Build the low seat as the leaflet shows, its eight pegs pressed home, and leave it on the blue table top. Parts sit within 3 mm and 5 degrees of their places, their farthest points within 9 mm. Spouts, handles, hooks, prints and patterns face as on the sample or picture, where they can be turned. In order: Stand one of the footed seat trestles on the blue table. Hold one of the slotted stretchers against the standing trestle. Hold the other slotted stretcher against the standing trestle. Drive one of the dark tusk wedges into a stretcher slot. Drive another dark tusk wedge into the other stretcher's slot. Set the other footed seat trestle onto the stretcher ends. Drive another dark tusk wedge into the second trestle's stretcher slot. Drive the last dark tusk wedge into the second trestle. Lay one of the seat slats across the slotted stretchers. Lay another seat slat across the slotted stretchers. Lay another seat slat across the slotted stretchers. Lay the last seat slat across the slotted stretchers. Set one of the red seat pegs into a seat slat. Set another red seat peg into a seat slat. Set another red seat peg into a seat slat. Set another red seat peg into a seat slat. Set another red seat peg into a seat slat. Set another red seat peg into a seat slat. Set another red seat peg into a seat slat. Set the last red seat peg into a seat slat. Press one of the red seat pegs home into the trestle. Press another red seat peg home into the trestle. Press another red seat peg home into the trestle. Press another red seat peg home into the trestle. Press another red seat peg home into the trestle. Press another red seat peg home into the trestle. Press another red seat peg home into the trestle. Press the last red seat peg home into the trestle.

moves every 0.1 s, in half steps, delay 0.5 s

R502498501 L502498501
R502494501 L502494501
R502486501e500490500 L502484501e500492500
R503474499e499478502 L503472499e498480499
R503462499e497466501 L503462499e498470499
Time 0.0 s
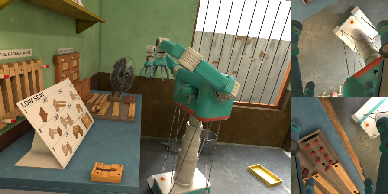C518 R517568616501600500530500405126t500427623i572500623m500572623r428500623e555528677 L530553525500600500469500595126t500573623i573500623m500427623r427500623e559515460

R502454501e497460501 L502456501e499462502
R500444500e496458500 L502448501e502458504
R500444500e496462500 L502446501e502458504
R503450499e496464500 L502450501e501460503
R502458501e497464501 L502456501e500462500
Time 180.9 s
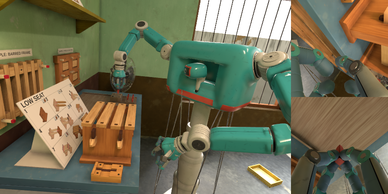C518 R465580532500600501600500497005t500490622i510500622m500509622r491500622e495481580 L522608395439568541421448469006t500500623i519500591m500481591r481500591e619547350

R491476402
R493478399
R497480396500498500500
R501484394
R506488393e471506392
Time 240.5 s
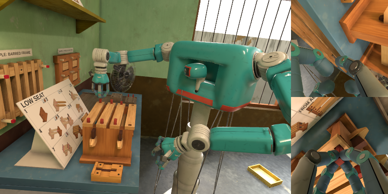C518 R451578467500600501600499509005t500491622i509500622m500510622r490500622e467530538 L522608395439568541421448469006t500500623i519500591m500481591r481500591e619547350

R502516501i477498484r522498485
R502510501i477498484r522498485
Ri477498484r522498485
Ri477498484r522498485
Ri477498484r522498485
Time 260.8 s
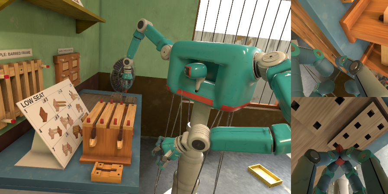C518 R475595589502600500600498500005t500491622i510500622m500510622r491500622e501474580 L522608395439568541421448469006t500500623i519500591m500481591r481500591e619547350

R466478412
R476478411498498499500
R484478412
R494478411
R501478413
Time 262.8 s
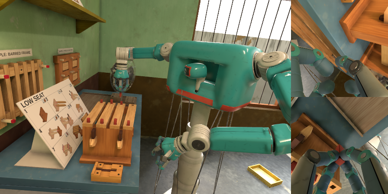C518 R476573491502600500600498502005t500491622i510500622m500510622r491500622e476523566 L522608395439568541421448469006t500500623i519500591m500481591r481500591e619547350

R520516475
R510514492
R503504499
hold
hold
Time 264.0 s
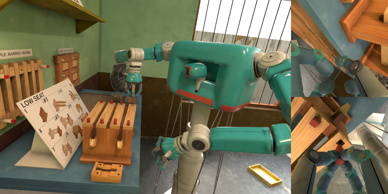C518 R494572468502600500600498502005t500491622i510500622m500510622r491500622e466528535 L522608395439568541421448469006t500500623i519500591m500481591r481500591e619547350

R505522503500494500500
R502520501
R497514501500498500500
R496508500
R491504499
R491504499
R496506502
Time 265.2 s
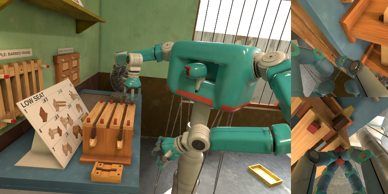C518 R493578468502600500600498507005t500491622i510500622m500510622r491500622e467531536 L522608395439568541421448469006t500500623i519500591m500481591r481500591e619547350

R501504503i474499481m500473480r527499479
hold
Rt500514492i480499487m500479486r521499486
R501498503t500505497i492500496m500492496r508500496
R501496503t500499500i501500500m500501500r499500500
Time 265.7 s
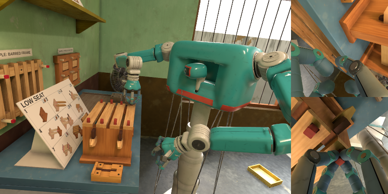C518 R493582468502600500600498507005t500491622i510500622m500509622r491500622e468533537 L522608395439568541421448469006t500500623i519500591m500481591r481500591e619547350

R501496503t500498500i502500500m500502500r498500500
R502492501t500497500i503500500m500503500r497500500
R502480501
R502466501
R502460501t500499500i501500500m500502500r497500500
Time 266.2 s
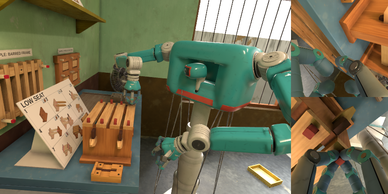C518 R493582468502600500600498507006t500490622i510500622m500510622r491500622e468533537 L522608395439568541421448469006t500500623i519500591m500481591r481500591e619547350

R502462501500502500500t500502501i498500501m500497501r503500501
R502474501t500503501i497500501
R502490501501502503500
R502500501501504503500t500505500i495500500m500495500r506500500
R502504501t500505500i495500500m500494500r506500500
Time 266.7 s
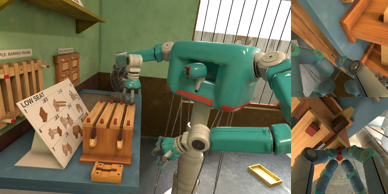C518 R493578468502600500600498507013t500487622i514500622m500513622r487500623e467531536 L522608395439568541421448469006t500500623i519500591m500481591r481500591e619547350

R502506501500504500500t500505500i495500500m500494500r506500500
R502508501502504501500t500505500i494500500m500494500r506500499
R502512501t500502499i497500499m500496498r505500498
R502518501499502502500t500506497i492500496m500491495r510500495
R502524501t500506497i491500496m500490495
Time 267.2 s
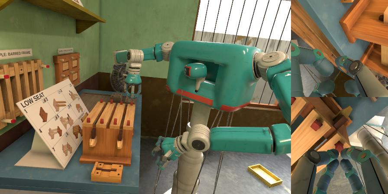C518 R493573468501600500600499505007t500490623i511500623m500510624r490500624e467529535 L522608395439568541421448469006t500500623i519500591m500481591r481500591e619547350

R501528503i492500496r510500495
R501530503m500491496
R502532504t500515491i480500486m500479486r522500485
R500530504t500523483i468500474m500467473r534500472
Rt500527478i464500466m500463465r540500465
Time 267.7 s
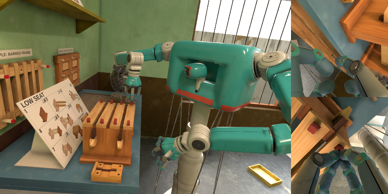C518 R493577468500600501600500502001t500493624i508500624m500507624r493500625e467531536 L522608395439568541421448469006t500500623i519500591m500481591r481500591e619547350

Rt500526479i464500467
hold
R501522506
R501526506
R501530506
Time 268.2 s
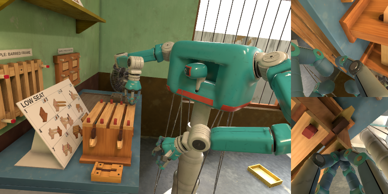C518 R494582468499600499600501502000t500494623i507500624m500506624r494500624e468533536 L522608395439568541421447469006t500500623i519500591m500481591r481500591e619547350

R501530506504500498500t500525480
hold
hold
R500502507
R494478506
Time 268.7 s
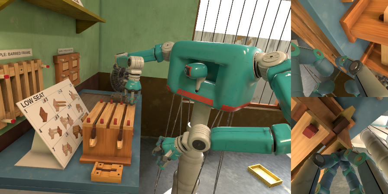C518 R494581468499600499600501502000t500495623i507500624m500506624r494500625e468533536 L522608395439568541421447469006t500500623i519500591m500481591r481500591e619547350

R467466503m500464467
R443466500t500524481i466500469m500465468r537500465
R441480500i465500467m500464466r537500463
R449494499
R469510500
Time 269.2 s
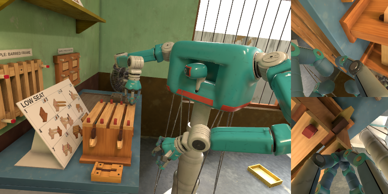C518 R493581468500600500600500502000t500496623i506500623m500505623r494500625e468533536 L522609395439568541421448469006t500500623i519500591m500481591r481500591e619547350

R490520501i465500468r537500464
R502524501t500522483i468500472m500467471r534500469
R503526502t500516488i475500481m500475480r528500479
R502532504t500510494i484500490m500484489r519500489
R501540506t500503498i494500497m500494496r508500495
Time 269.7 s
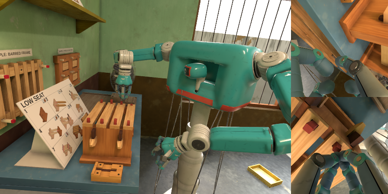C518 R480577468500600501600500502000t500496623i506500623m500505623r495500625e467528539 L521608395439568541421448469006t500500623i519500591m500481591r481500591e619547350

R501530506t500502498i496500498m500495497r506500496
Ri496500498m500495497
hold
Ri496500499m500496498r508500497
R501522506t500503498i497500499
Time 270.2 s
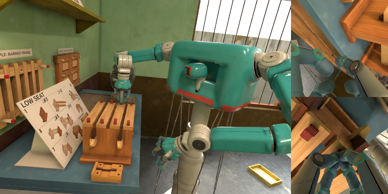C518 R480582467499600500600501502000t500495623i506500623m500505623r494500625e468530540 L522608395439568541421448469006t500500623i519500591m500481591r481500591e619547350

R500496504
R491468504
R460458500r507500495
R434468499
R441490500t500503498
R460504500
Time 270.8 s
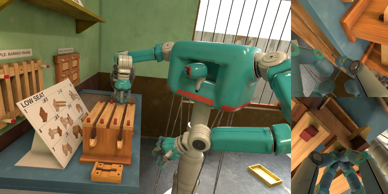C518 R480582468499600500600501502000t500493623i507500622m500506622r493500625e468530540 L522608395439568541421447469006t500500623i519500591m500481591r481500591e619547350

R481516500m500496497
R497526501
R503532502r506500497
R502536504m500496498
R501528506
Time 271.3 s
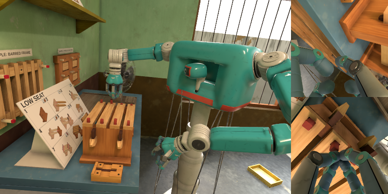C518 R467577468500600501600500502000t500493622i508500623m500506623r492500624e467526540 L522608395439568541421448469006t500500623i519500591m500481591r481500591e619547350

Rt500507496i489500494m500489495r512500494
Rt500515491i478500485m500478486r523500485
Rt500516490i476500484m500477484r525500483
R501514506t500513493i480500488m500480488r523500488
R501520506
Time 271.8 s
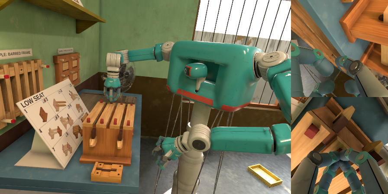C518 R466582467499600500600501502000t500493622i508500623m500507622r493500623e467528540 L522608395439568541421447469006t500500623i519500591m500481591r481500591e619547350

R501526506t500514492i479500487m500479487r524500487
R503528507t500515491i477500485m500478485r525500484
Rt500516491i476500484m500476484r527500483
Rt500516490i475500483m500476483r527500482
Rt500512493i480500488m500481489r522500488
R500526507t500508496i487500493m500487494r515500493
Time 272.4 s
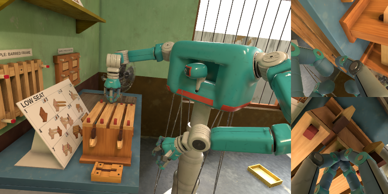C518 R466582467499600499600501502000t500494622i508500623m500506623r494500624e467529540 L522608395439568541421447469006t500500623i519500591m500481591r481500591e619547350

R500504507t500507497i489500494m500489495r513500494
R494480506i487500493m500488493r514500493
R470466502t500509495i486500492m500486492r515500490
R448462500t500510494i485500491m500485491r517500489
R443476500t500511494i484500491m500484490r518500488
R455492500t500511493i482500489m500483489r520500487
R479498499t500512493i481500489m500481489r521500487
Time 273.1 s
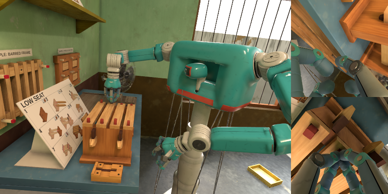C518 R466582467499600500600501502000t500494623i507500624m500506624r494500625e467528540 L522608395439568541421448469006t500500623i519500591m500481591r481500591e619547350

Rt500513492i480500487m500480487r522500485
Rt500509495i486500492m500486492r517500490
R502498501t500504498i493500496m500493496r509500495
R496506502m500494496
R490516501t500504497i493500496r509500495
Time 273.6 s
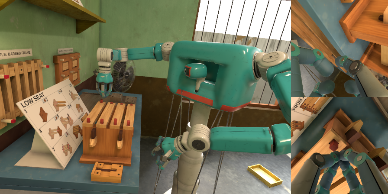C518 R454576468500600501600500502000t500495623i507500624m500505624r493500625e466525539 L522608395439568541421448469006t500500623i519500591m500481591r481500591e619547350

R493524500500502500500t500504497i493500496r509500495
R499526502
R502528504r509500496
R502534504500500500500t500505497i491500495m500491495r511500495
R501534506t500508496i487500493m500487493r516500493
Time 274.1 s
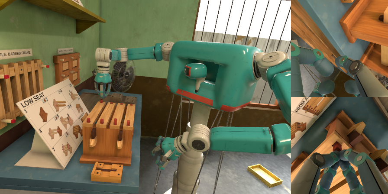C518 R453577467500600501600500502000t500494624i508500624m500506624r493500625e466525539 L522608395439568541421448469006t500500623i519500591m500481591r481500591e619547350

Rt500509495i486500492m500486492r517500491
Rt500510495i484500491m500484491r519500490
Rt500511494i482500490m500482490r520500488
Rt500512493i481500489m500481489r521500487
R501526506t500513493i480500488m500480488r523500487
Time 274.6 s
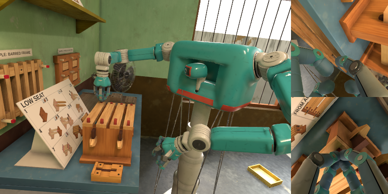C518 R452582467499600500600501501000t500494623i508500624m500506623r493500625e467527538 L522608395439568541421447469006t500500623i519500591m500481591r481500591e619547350

R501530506t500514492i479500487m500479487r524500485
R502532504t500515491i478500486m500478486r525500484
Ri477500485m500477485r526500483
Rt500516489i476500483m500475483r527500481
Rt500517489i474500482m500474482r529500480
Rt500518488i473500481m500473481r530500479
R502510504t500519488i472500480m500472480r531500478
R502480501t500519487i471500479m500471479r532500477
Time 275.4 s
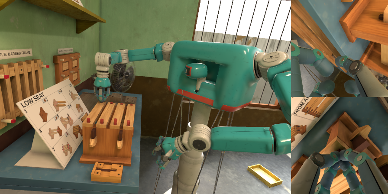C518 R452582467498600500600502501000t500494623i507500624m500506624r494500625e467528539 L522608395439568541421447469006t500500623i519500591m500481591r481500591e619547350

R500466474t500520486i471500477m500470477r533500475
R501466434t500519487i472500478m500472478r530500474
R505480406t500519486i471500477m500471477r531500473
R503490393t500520486i470500476m500470476r532500472
R502494392t500521485i469500475m500469474r533500471
R504496392t500521484i468500473m500468473r534500470
R504494392
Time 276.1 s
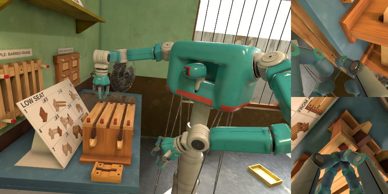C518 R452578463500600501600500501000t500495623i506500624m500505624r494500626e466526536 L521608395439568541421448469006t500500623i519500591m500481591r481500591e619547350

R503494393t500515489i477500483m500476482r526500480
R503494398t500508495i486500491m500486491r516500489
R501496404t500502498i495500497m500495496r507500495
R503502428
R503512462
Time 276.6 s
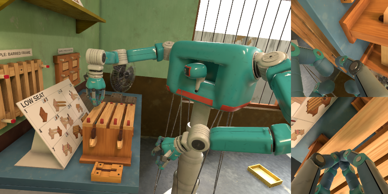C518 R453576434499600501600500501000t500496623i506500624m500505624r494500625e467526508 L522608395439568541421448469006t500500623i519500591m500481591r481500591e619547350

R499522487t500503498
R498526499i494500497m500494497
R501530503r508500496
R502534504r507500496
R500536507t500503498m500494497r508500497
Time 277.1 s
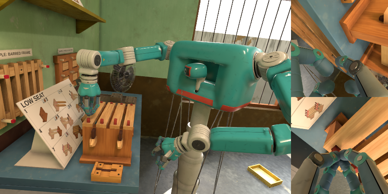C518 R453576410499600502600501502000t500494623i508500624m500506623r493500625e480521478 L522608395439568541421448469006t500500623i519500591m500481591r481500591e619547350

Rt500506496i489500494m500489494r513500495
Rt500508496i488500493m500488493r514500494
Ri487500492m500487493r515500493
Ri488500494m500488494r514500494
R501528506t500508496i486500493m500486493r515500493
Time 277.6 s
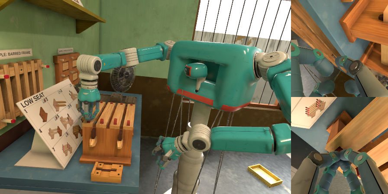C518 R453580408498600500600502502000t500494622i508500624m500506623r493500624e483522474 L522608396439568541421447469006t500500623i519500591m500481591r481500591e619547350

R501534506t500509496i485500492m500485492r517500492
R503536507t500511494i483500490m500483490r518500490
Rt500512494i481500489m500482489r520500489
Rt500507496i487500493m500488493r514500493
Rt500505498i491500496m500491496r510500496
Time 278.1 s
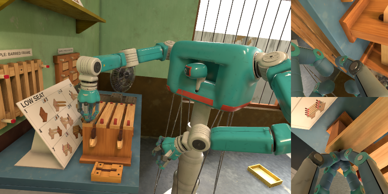C518 R453582408498600500600502502000t500494622i508500624m500506623r494500624e483523474 L522608396439568541421447469006t500500623i519500591m500481591r481500591e619547350

Rt500514492i478500486m500478486r523500486
R501516506t500515491i477500485m500477485r525500485
R501490506t500516490i475500484m500476484r526500483
R518472505t500516489i475500482m500475482r528500481
R547462504t500515491i478500485m500478485r524500482
R563470504t500515490i477500484m500477484r525500481
R561486505t500516490i476500483m500475483r527500480
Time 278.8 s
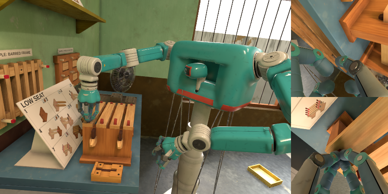C518 R453582408497600500600503502000t500494623i508500624m500506624r494500625e483523474 L522608396439568541421447469006t500500623i519500591m500481591r481500591e619547350

R541504502t500517489i475500482m500474482r528500479
R519516500t500518488i474500480m500473480r529500478
R506524502i473500480
R503526502t500511493i483500489m500483488r519500487
R502530504t500503497i493500496m500493495r510500495
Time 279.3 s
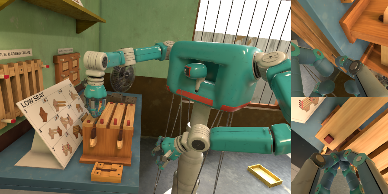C518 R461576409498600501600502501000t500495623i507500624m500505624r494500625e480522479 L522608395439568541421448469006t500500623i519500591m500481591r481500591e619547350

R498538506t500503498i494500497m500495497r508500497
R498538506t500503498i494500497m500495497r507500496
hold
R500526504
Rt500505497i492500495m500493497r509500495
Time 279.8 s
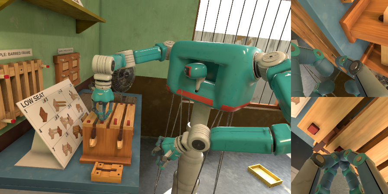C518 R467580409498600500600502501000t500495623i507500624m500505624r494500625e479525480 L522608395439568541421448469006t500500623i519500591m500481591r481500591e619547350

R500524504t500511494i484500490m500485492r517500489
R500528504t500512493i482500489m500483491r519500488
R500532504t500512493i481500488m500482490r520500487 L498498499
R500534504t500509495i486500492m500487493r517500492
Rt500506497i489500495m500490496r513500495
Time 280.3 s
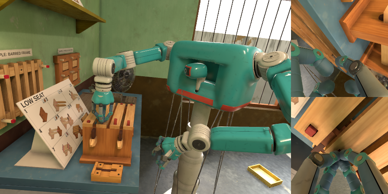C518 R467582409498600500600502502000t500494623i508500624m500506622r493500624e480526480 L522608395439568541421447469006t500500623i519500591m500481591r481500591e619547350

hold
Rt500507497r513500494
R498534506t500508496i487500493m500488495r514500492
R500512504t500509495i486500492m500487494r515500491
R500482504t500510495i485500491m500486493r517500490
R525464502t500511494i483500490m500484491r518500489e496494502
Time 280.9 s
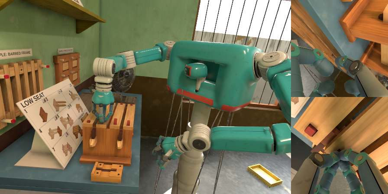C518 R467582409498600500600502502000t500494623i508500624m500505622r494500625e480526480 L522608396439568541421447469006t500500623i519500591m500481591r481500591e619547350

R562460503t500512493i482500489m500483489r520500487
R571478504t500512493i481500488m500481488r521500486
R553498503t500513492i480500487m500480487r522500485
R531516500t500514491i479500486m500479486r524500484
R512526500t500515491i477500485m500478485r525500483
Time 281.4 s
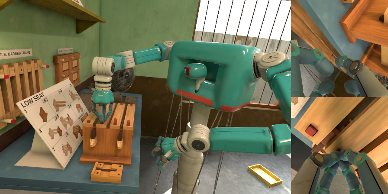C518 R467580409499600501600501501000t500494623i507500624m500505624r493500625e479526481 L521608395439568541421448469006t500500623i519500591m500481591r481500591e619547350

R503530502
R502536504t500508495i488500493m500488493r515500491
R500532504t500503498i494500497m500494497r508500495
Rm500495497
R500520504i495500497
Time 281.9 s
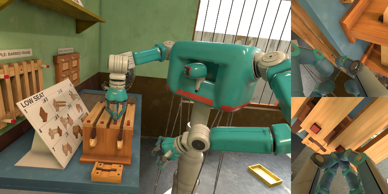C518 R480578409498600501600502501000t500495623i507500624m500505623r494500625e479527482 L521608395439568541421448469006t500500623i519500591m500481591r481500591e619547350

Rr509500495
hold
R500524504t500510494i486500492m500486492r518500489
R500532504t500519486i474500480m500474480r530500476
R500534504t500522483i470500476m500470475r534500471
R498534506t500518488i475500483m500475482r530500480
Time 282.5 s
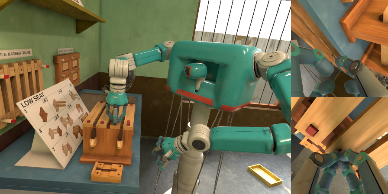C518 R481582409498600500600502501000t500494623i507500622m500505622r492500625e480529482 L522608395439568541421448469006t500500623i519500591m500481591r481500591e619547350

Rt500514492i480500488m500481488r524500486
Rt500509495i486500493m500487493r518500491
R500532504t500507497i490500496m500491496r513500494
R500510504
R501480503
R524466503
R560466502i488500494m500489494r514500491
R571482504t500509495i486500493m500487493r516500490
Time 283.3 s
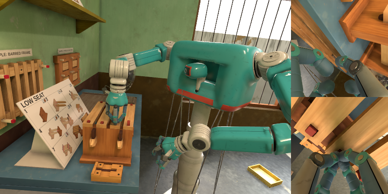C518 R481582409498600499600502502000t500495623i507500622m500504622r494500625e480530482 L522608396439568541421447469006t500500623i519500591m500481591r481500591e619547350

R554500501t500510495i485500492m500486493r517500489
R528516501t500510494i484500491m500485492r518500489
R511526502t500511494i483500490m500484491r520500488
R505530503t500512493i482500489m500483489r521500487
R502536504t500508495i487500493m500488493r515500491
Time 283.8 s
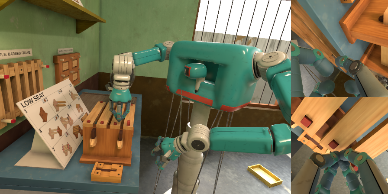C518 R487577409499600501600501501000t500494624i508500624m500505623r493500626e479528481 L521608395439568541421448469006t500500623i519500591m500481591r481500591e619547350

R501538503t500504497i494500497m500494497r510500495
Rm500495497r510500496
hold
Ri495500498
Ri495500498m500495498r510500495
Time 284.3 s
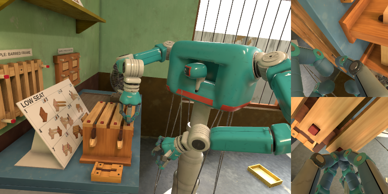C518 R494580409498600500600502501000t500494624i507500623m500504623r493500625e481531481 L522608395439568541421448469006t500500623i519500591m500481591r481500591e619547350

R501528506t500504498m500496498
R501532506i496500498
Rt500505497i494500497m500494497r511500494
R501532506t500507496i491500496m500492496r514500493
hold
R498500499500500500500t500507497m500491497
Ri490500497
